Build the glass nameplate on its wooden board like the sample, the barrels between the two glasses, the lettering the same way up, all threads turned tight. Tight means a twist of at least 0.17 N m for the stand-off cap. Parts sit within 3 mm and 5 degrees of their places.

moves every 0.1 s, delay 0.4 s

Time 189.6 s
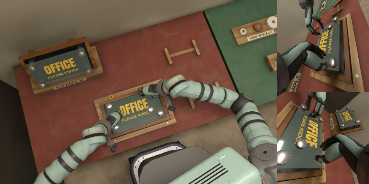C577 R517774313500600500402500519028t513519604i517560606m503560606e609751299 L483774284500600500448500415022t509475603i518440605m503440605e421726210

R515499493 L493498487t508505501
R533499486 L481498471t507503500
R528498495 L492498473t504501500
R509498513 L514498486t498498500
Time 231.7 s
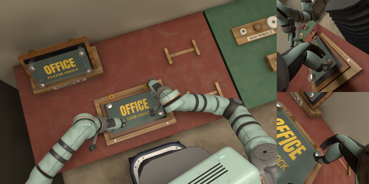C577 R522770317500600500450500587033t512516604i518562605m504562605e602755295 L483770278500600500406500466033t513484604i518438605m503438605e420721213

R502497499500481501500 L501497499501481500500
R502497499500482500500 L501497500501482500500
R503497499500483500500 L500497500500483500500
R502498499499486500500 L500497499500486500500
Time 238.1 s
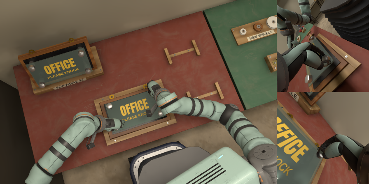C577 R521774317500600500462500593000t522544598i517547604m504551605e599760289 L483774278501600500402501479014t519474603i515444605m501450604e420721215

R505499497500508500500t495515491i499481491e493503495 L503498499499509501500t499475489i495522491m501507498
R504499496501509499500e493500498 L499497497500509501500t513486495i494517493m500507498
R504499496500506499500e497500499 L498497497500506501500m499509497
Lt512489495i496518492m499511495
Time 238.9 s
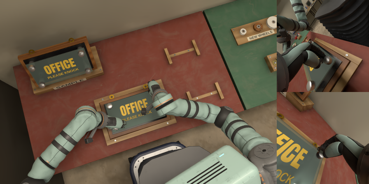C577 R521774317500600500478500597000t522544599i517545604m503550606e594761286 L484774279501600500400501496000t505454596i515450604m504451605e422722220

R501498499t492484504i500508500m500505499 L501498499t501523509i502496500m501493500
Rt490473505i500517501m500511499 Lt500531509i501488501m501489500
R502499499i500516501m501510499 Lt500532509i500487501
Rt490477503m501508500 L498501499t502534508m501491500
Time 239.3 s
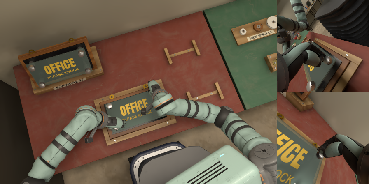C577 R521774317500600500478500597000t522544600i517545604m502550606e594761286 L484774279501600499400501496000t510450595i515451604m502453605e422722220

R501499501t492484500m501503500 L497502499t504537507
R499497500t498495499 L495502499t506540506
R498494499t501502500 L494500498t507542505
R498491499e499497504 L494497497t508543503
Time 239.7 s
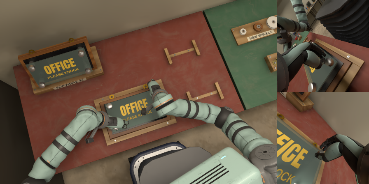C577 R521774317499600500478500598026t515521605i518560605m503560605e594761286 L486772279502600500400502496005t510459597i517440605m503443605e422722221

R499490499500499500500e500495507 L495497497500499500500t507538501
R500492499500495500500t501502500e505494509 L498496499500495500500t501502500
R502496499500491500500 L501496499500491501500t497483501
R504497499501487500500 L502496499500487500500t496479501
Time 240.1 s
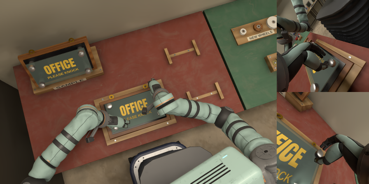C577 R522772317499600500478500598035t512514604i518562605m503562605e594761286 L485771279501600500400501496031t513482603i517438605m504438605e422721221

R504497499500484500500 L501497498500484500500t497486500
R502497498500482500500 L500497498500482501500t498493500e498499488
R501497499500482500500 L500497499500481500500
R502497499500482500500 L500498498500482500500
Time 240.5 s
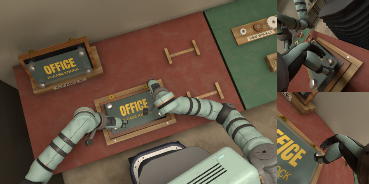C577 R521770317500600500468500595033t513516605i518562605m503562605e595759290 L484770279501600500401501486043t515494605i517438605m504438605e421720219

R503497499500481500500 L500497498500482500500t500499500
R503497499499481501500 L501497499500481500500
R503497499499482501500 L501497499500481501500
R502497500500482500500 L501497498500482501500
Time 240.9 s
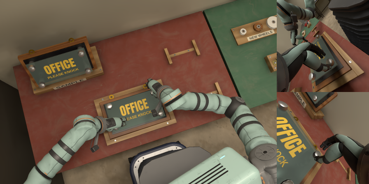C577 R522769317500600501444500583033t513517605i518562605m503562605e603755296 L484769279501600500409501459033t513484605i517438605m504438605e419719213

R502497500500482500500 L500497498500482500500
R502497499500483500500 L500497499500482500500
R502498499500484500500 L500497499500484500500
R502498499500487500500 L501498498500487500500
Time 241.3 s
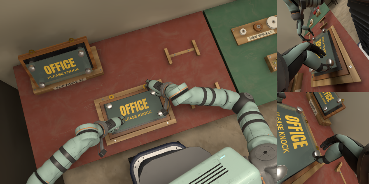C577 R522769317500600500422500563033t513517605i518562605m503562605e610751299 L484769278500600500424500435033t513484605i517438605m504438605e419716209

R502500499500491500500 L501500499500491501500
R502506500 L501506499
R501510500 L501511499500499500500
R501510499 L501510499
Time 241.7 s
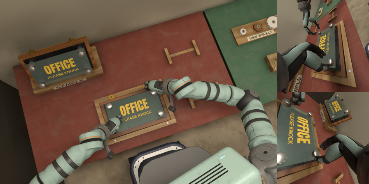C577 R523768317500600500409500541033t513517605i518562605m503562605e614748301 L483768278501600500443500418033t513484605i517438605m504438605e418717207

R501507499 L501507499
R501504499 L501504499
R501502499 L501501499
hold
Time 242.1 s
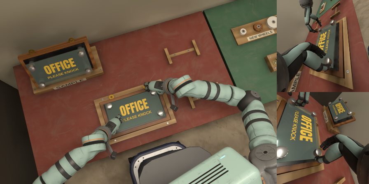C577 R523772317500600500407500536033t513517605i518562605m503562605e615748301 L483772278500600500448500414033t513484605i517438605m504438605e419720206

L501499500
hold
hold
R500498499t500501500i500499500m500499500 L500498499t500499500i500501500m500501500
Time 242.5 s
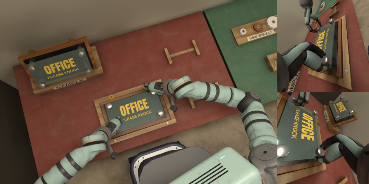C577 R523774317500600500407500536033t513517605i518562605m503562605e615749300 L483774278500600500448500415033t513484605i517438605m504438605e420722206

R499498499t500505500i500495500m500495500 Lt500495500i500505500m500505500
L500499500
R501499499499500500500t500505500i500495500m500495500 Lt500495500i500505500m500505500
R501499499t500505500i500495500m500495500 Lt500495500i500505500m500505500
Rt500504500i500495500m500495500 Lt500495500i500505500m500505500
Rt500499500i500501500m500495500 Lt500500499i500505500m500505500
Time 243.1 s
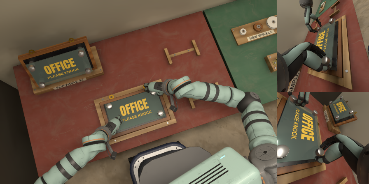C577 R523774316500600500407500536030t513518605i518560605m503561605e615749300 L483774278500600500448500415030t513482605i517440605m504439605e420722206

R501499499500501500500t500506499i500496499m500499500 L501499499500501500500i501500500m500505500
R501499499500505500500t502519494i499488496m500495498 L501499499500505500500t501491498i500505498m500502499
R501499499501510500500t502525491i499484495m500493497 L501498499500510500500t502478493i500513495m500505497
R501498499501512500500 L501498499500512500500t503469488i499519493m500508496
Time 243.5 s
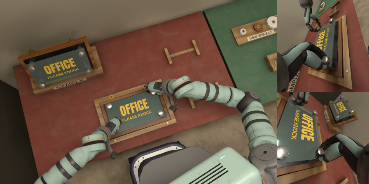C577 R523774316500600499407500536020t513522605i518555606m503555605e615749300 L483774278500600500448500415020t513478605i517445606m504446605e420722206

R501498500500512500500i499484494m501492496 L501498499500512500500t502475491i499515495m500506497
R501498500500512501500t504523491 L501498499500512500500i499516494m500506497
R501498500500512500500t506526489i499483493m501491496 L502498500500512501500t502474489i499519492m500508496
R501498500500512500500t507529487i499481492m500490496 L502498500500512501500t501471487i499522491
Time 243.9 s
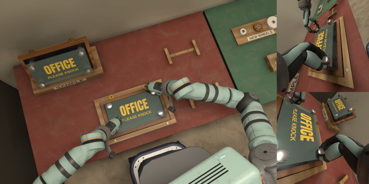C577 R523774316500600500410500544017t512524604i518554605m503554605e614750299 L483774278500600500441500419017t513477604i518446605m504448605e419720206

R501498500500512500500t508532485i498479491m500489495 L502498499500512500500t501469485i499523490m501508496
R501498500500508500500t509532485 L502498499500508500500
Rt510531485 L502498499500503500500t499469486
Rt511532485i497481492 L502498499t498469486
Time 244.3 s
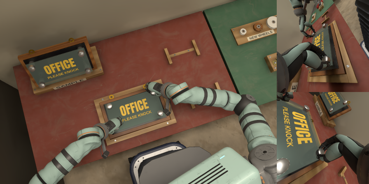C577 R522774316500600499419500559016t510525604i518553605m504554605e612752297 L483774278500600500428500431015t515475604i518446605m503449604e419718208

R502498500
hold
Rt511531485m501489496 Lt496469486
R500498499500501500500 L502498499500501500500
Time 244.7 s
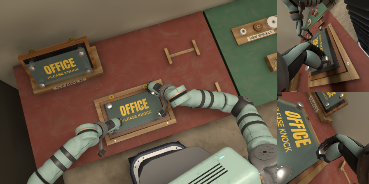C577 R522774316500600499427501568014t508525604i520551605m503553605e610754296 L482774278500600500420500440014t517475604i517446605m503450604e419717209

R500498499500505500500t512531484i491483491m501489495 L502498499500505500500
R499498499500509500500 L502498499500510500500
R499498499500510501500 L502498499500511500500
R500498499501511501500 L502498499500511500500t495469485m501506497
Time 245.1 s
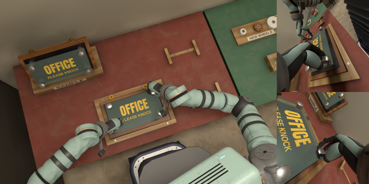C577 R523774316500600499427501568011t510526604i525548604m503553604e610754296 L483774278500600500420500440014t517475604i517446605m503450604e419717209

R500498500500512500500t515531484i493482491 L502498499500512500500
R500498500500511500500 L502498499500511500500
R500498500500507500500 L502498498500508500500
Rt515534483i496482491m501483493 Lt493469485i500525489
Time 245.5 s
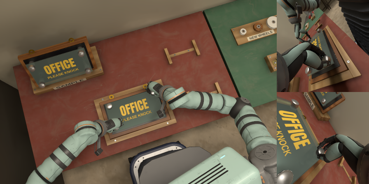C577 R523774316500600499435500576012t509526604i523548604m503553605e608755295 L482774278500600500414500449014t517475604i517446605m503450604e419717211

Rt495519490i497486493m501487495
Rt493513494
Ri499485493m501488496 L502498499t494471486
Rt490511495
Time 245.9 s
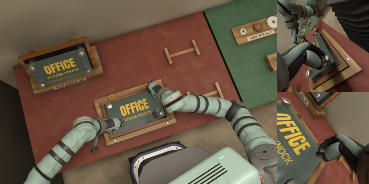C577 R521774316500600499447500585000t522537600i519545603m503554605e604758292 L482774279501600501408501462014t517474604i516444606m504450604e419718213

Rt490512494m500487495 L502498499500501501500
R503498499500500500500i499483492m500486494 L502498499500500500500
Ri500483492
R505498499t494510494i500483492
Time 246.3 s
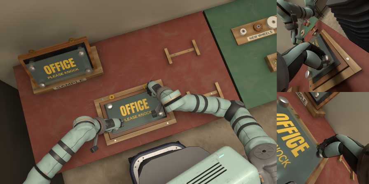C577 R522774316499600499447500585000t527545597i521544603m504551605e604757293 L483774279501600500407501462014t515474604i518444606m504450604e419718213

Rt493511493m502486494
Rt493511492i498484492
Rt495509494i498486494m501488495 Lt497481493i499517494m500505498
R504497498t493494501i498501501m500500498 Lt499495499i500504499m500501500
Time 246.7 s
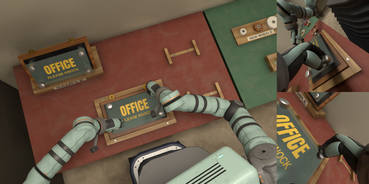C577 R521774316499600499447500585000t524547597i517544604m502550605e604757293 L483774278501600501408502462014t513474604i518444606m504449604e419718213

R503496498t491467507i497524505m499519501 L502497499t500501500i500499500m500499500
R503495498t491458506i497536503m500529500 L501498499t500501500i500498500m500498500
R503494499t492460504i499534500m500526500 Lt499501500i500498500m500498500
R501493499t492472499m500516498 Lt500501500i500498500m500497500
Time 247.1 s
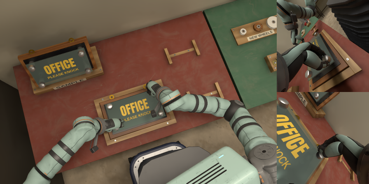C577 R521774317499600500447500585000t527546597i519543604m504550606e604757293 L483774278501600500408501462015t514474604i518444606m504449604e419718213

R500492499t497486499i500509498m500506499 L502496500t499506499i500494499m500492500
R501493500499500501500t499495500 L502491500500498500500t499513499i500490499m500487500
R505494500499501503500t499500500 L505487500500495500500t499511500i500493500m500489501
R515493501499502504500t500501501 L514484503500493501500t500506500
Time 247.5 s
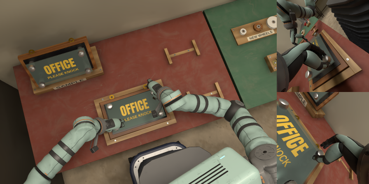C577 R522772316499600499447500585053t518509604i517575608m503575606e603757293 L483774278501600501407501462020t514477605i518442606m504447604e419718213

R525490503498503505500t499501500 L521484505500491501500
R534487505496503507500t499501501i501501499 L523489506500488500500
R540485506495503508500i501501499 L525493506500485500500
R542483506496504508500i501501499 L531494508500483500500
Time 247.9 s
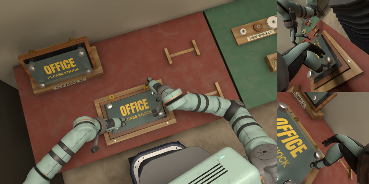C577 R522770316497600498448500585072t515497604i517582606m503581605e604757293 L483771279501600500409501459039t513487604i518434605m504436605e419716213

R543483506496504507500i500503498 L536494510500483500500
R543483506496504507500i500503498 L539495511500483500500
R541484506496504507500i500504498 L540495511500483500500
R536486505497503506500i500504498 L540494511500483500500
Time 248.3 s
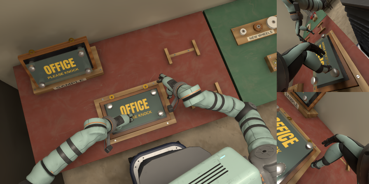C577 R536765318487599493452499588070t513498604i518580607m503581605e617758291 L493766282500600500418500443042t513488604i518433606m504434605e420718220

R529488504498502505500i500504498 L537494510501483500500
R520491502498502504500i500503498 L532495508501483500500
R512494501i500503498 L528497507500484500500
R505496500i500503498 L523499506500488500500
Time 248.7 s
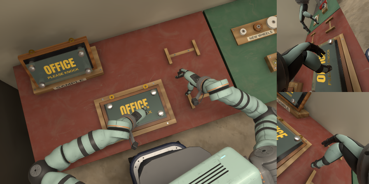C577 R554757321475596489457500590070t513498605i518579607m503581605e636754286 L510765287500600500435500424042t513488604i518433606m504434605e429727236

R501498499i500504498 L518501504500492500500
L513505502
L508507501
L504503500
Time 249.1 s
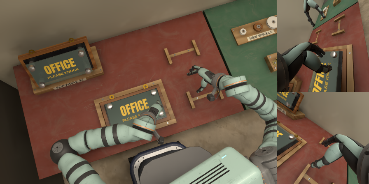C577 R564754323469594487460500592070t513498605i517579607m503581605e645752282 L524763292499600500457500410042t513488604i518433606m504434605e443732253

Ri501503498
Ri501503498
Ri500503498
Ri500504498
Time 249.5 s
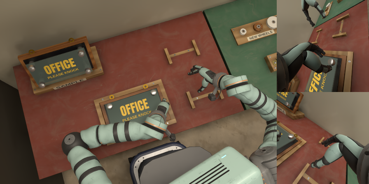C577 R564754323469594487460500592070t513498605i517580607m503581605e645752282 L531766294499600500463499407042t513488604i518433606m504434605e450734258

Ri500504498
R499499499i500504498 L498499498
R498499499
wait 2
L499503500500499499500t500498501i500502500m500501500
L499507501i500501500
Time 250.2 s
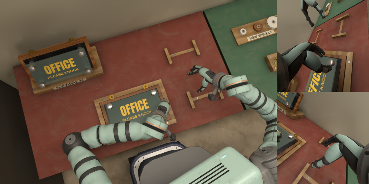C577 R564754323469594487460500592070t513498605i517580607m503581605e645752282 L531766293499600500463499407042t513488604i518433606m504434605e450735257

L500510500t500490499i499506499m500503499
L500512499t500498500i500503500m500502500
L500511499t500494499i500505499m500502499
L500507499t501484497i500511498m500507499
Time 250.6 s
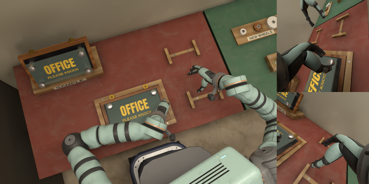C577 R564754323469594487460500592070t513498605i517580607m503581605e645752282 L531767293499600500464500407042t513488604i518433606m504434605e450735257

L500504498t500498500i500502500m500501500
L499502499t499505501i500497501m500500501
Lt499507501
hold
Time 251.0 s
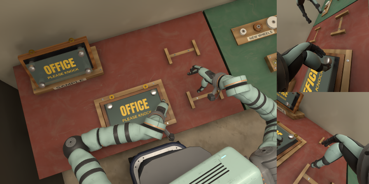C577 R564754323469594487460500592070t513498605i517580607m503581605e645752282 L531772294500600500464500407033t513483604i518438605m504436605e450739255

Lt500502500
R500498498
hold
hold
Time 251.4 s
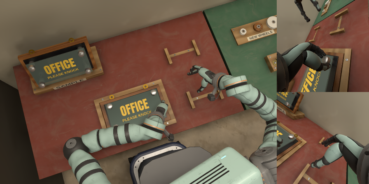C577 R564754323469594487460500592070t513498605i517580607m503581605e645752282 L531774294500600500464500407031t513482605i518439605m504438605e450739254

L501499499500500499500t500497500i500504500m500503500
Lt500494500i500506500m500505500
L500499498i500506500m500505500
Lt500495500i500506500m500505500
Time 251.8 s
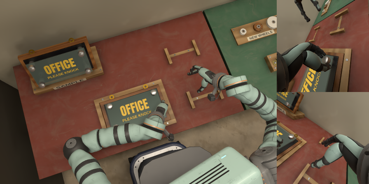C577 R564754323469594487460500592070t513498605i517580607m503581605e645752282 L531774294500600500464500407033t513484604i518438606m504438605e450739254

Lt500496500i500506500m500505500
Lt500501500i500506500m500505500
Lt500501500i500501500m500505500
Lt500493498i500506498m500502499
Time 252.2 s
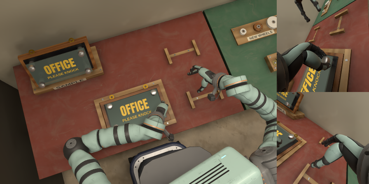C577 R564754323469594487460500592070t513498605i517580607m503581605e645752282 L531774294501600500464500407023t513479605i518444606m504443605e450740253

L500499499501505500500t502479494i499514495m500505497
L499499498501510500500t503469487i499521491m500509495
L499498499500512500500t504467485i499522490m500510495
L499498500500512500500i497522490
L499498500500511500500t501469486m501511495
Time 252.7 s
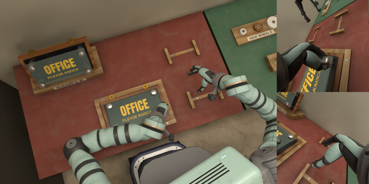C577 R564754323469594487460500592070t513498605i517580607m503581605e645752282 L531774294501600500464500407019t513479605i518447606m504447606e450740253

L498498500500511500500t499471487i500522490
L498498500500512500500
L498498500500512500500
L498498500501512500500
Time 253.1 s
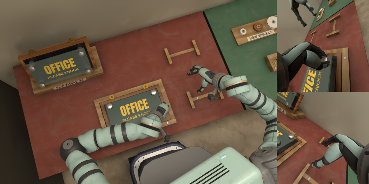C577 R564754323469594487460500592070t513498605i517580607m503581605e645752282 L531774293501600500449501414014t516474604i517448605m503448605e447737253

L498498500501512500500t495471487
L498498500500512500500
L498498500500512500500t492471486
L498498501500512500500
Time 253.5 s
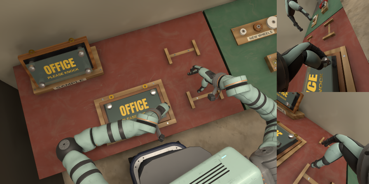C577 R564754323469594487460500592070t513498605i517580607m503581605e645752282 L531774294501600500435500424013t519474604i516449605m504448605e445734253

L496498503501511500500t492474487m500511495
L496498504501507500500
L496498504500503501500
Lt490475487i500516492
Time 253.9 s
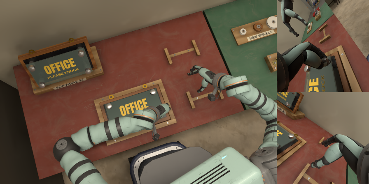C577 R564754323469594487460500592070t513498605i517580607m503581605e645752282 L532774293501600500422501438009t519471603i516452604m504448605e443732253

hold
hold
L496498504501503500500t498475487i497511494m500510496
L497498504501506500500
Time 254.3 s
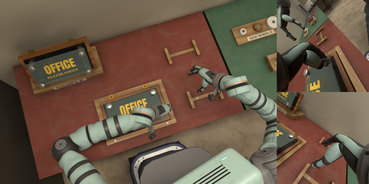C577 R564754323469594487460500592070t513498605i517580607m503581605e645752282 L532774293501600500415501447007t519471603i516453604m504449604e443730254

L497498504500506500500t498474487i497512494m501513495
L496498505501506501500
L495498505501504501500t497481490i499515493
Lt496481490i499517492m501512495
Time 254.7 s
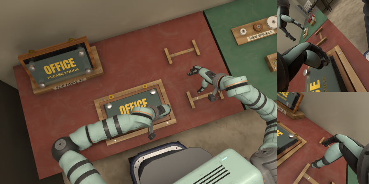C577 R564754323469594487460500592070t513498605i517580607m503581605e645752282 L531774293501600500414501449003t519469602i520459602m503448605e443730254

hold
Li498518491
Lt495480489m500513494
Li498518490
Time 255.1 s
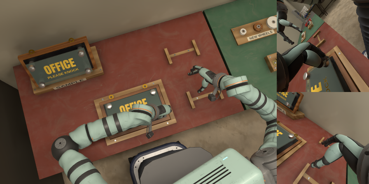C577 R564754323469594487460500592070t513498605i517580607m503581605e645752282 L532774293501600500410501457000t522461600i518457603m504450605e443728255

L496499503t497481490
L497499501500500500500t495491496i499510495m499507497
L499498498500500499500t493510503i500495500m499495500
R498498499500500500500 L499498497t491523505i501484501m499491500
R499498498 Lt491524504m499490500
